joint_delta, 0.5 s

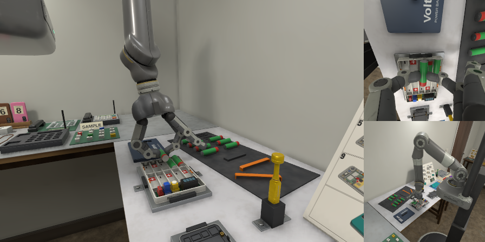R joints -33 52 -12 137 5 -14 38, 382 63 52, 12 -14 -98, 97 -18 14, 10, tips 0 -20 158, 30 108 170, 0 14 160, -30 111 168. Torso joints 972. Camera 184 -407 270, 47 85 -24, 87 -49 -3

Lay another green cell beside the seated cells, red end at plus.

R496523494503480468506490t500502498i500508494m500497498r500506495 T501
